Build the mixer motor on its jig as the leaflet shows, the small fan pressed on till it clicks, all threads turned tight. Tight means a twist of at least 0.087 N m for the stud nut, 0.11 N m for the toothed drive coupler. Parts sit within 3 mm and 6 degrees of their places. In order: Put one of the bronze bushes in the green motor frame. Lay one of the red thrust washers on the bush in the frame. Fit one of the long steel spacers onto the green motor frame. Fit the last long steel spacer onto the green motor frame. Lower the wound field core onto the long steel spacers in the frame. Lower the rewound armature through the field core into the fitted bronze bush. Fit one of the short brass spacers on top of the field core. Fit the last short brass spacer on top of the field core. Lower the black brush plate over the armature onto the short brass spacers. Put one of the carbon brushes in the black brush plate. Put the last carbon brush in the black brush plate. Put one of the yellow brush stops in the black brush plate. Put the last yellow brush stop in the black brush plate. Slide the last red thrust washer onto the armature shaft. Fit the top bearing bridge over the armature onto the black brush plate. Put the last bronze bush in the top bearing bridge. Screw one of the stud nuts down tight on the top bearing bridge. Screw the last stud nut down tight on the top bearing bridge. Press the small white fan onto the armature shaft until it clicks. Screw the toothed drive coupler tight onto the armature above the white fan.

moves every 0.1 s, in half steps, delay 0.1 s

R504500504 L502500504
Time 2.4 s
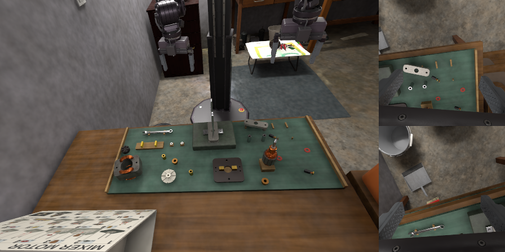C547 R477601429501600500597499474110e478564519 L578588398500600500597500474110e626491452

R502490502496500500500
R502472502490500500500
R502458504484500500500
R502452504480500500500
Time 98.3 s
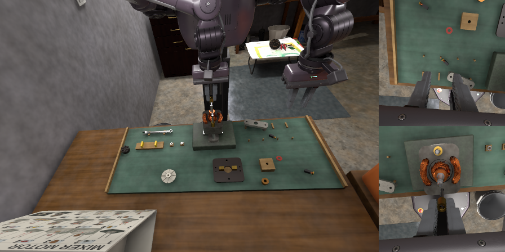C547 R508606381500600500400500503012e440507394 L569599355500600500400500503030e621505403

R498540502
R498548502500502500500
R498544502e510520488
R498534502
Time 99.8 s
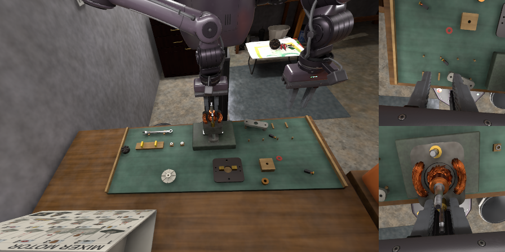C547 R508619381500600500400500504022e443514390 L569599355500600500400500503030e621505403

R498486502 L488504498500492500540
R498462502 L472518490500478500540
R498440502 L454532483500462500540
R498430502 L440542475500450500540
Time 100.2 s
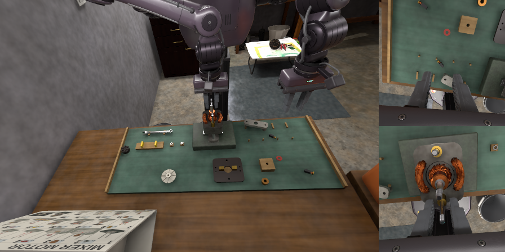C547 R508611381500600500400500504022e441510392 L564603353500600500401500486039e617507398

R482432496 L430548471500442500540
R454444487e456470533 L428550469498438500540e435532441
R430458477 L426552469498438500540e433536447
R416468471 L426552471500438500528e431544451
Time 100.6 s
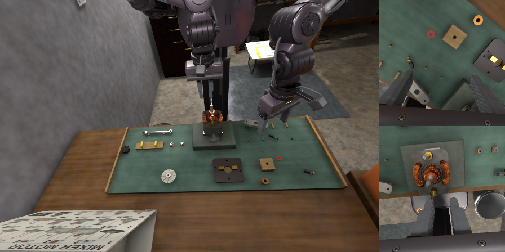C547 R501600379500600500400500504022e436504398 L550613347500600500414500448089e607512389

R408480469 L428552471500438500500
R406490469 L428550469498438500500
R406498467 L430550469498438500500
R408502467 L430550471498440500500
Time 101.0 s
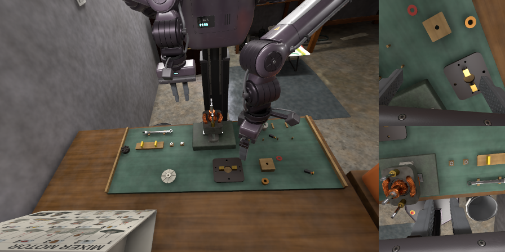C547 R478596371501600500400501504022e417505409 L531627339500600500454501411110e587526378

R408506467e460512530 L434550473498442502500
R408508467e466510528 L438546473498444502500
R412506469e472512524 L454540479500458500500
R416506471e478512518 L476534490500478500500
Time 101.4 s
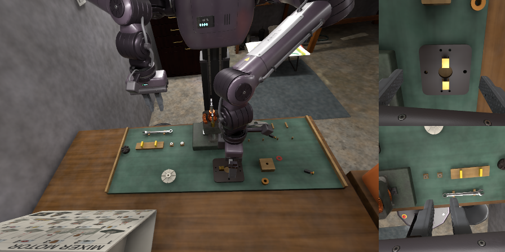C547 R459598364501600500400501504022e410507416 L518636334500600500490500401110e574536375

R430504475 L494524498498492500500
R452502483
R474500492 L504500502
R490498498
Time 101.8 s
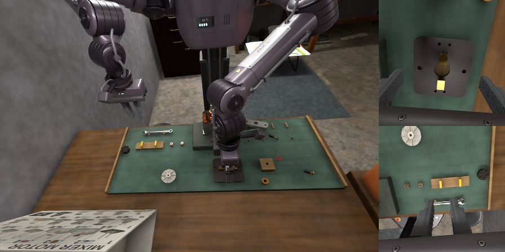C547 R444599360500600500400500504022e406510420 L516641333500600500496500400110e569540375

hold
hold
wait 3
R506498504 L506498502
R508498504
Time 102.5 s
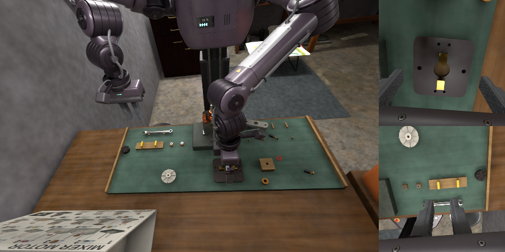C547 R444599359500600500400500504022e405510420 L516641333500600500496500400110e569540375

L506500504
L504500504
hold
hold
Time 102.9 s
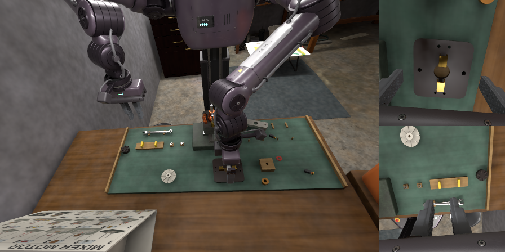C547 R444599359500600500400500504022e405510420 L517641333500600500496500400110e570540375

L502512502
L502532504500498500500
L502536504
L502528502
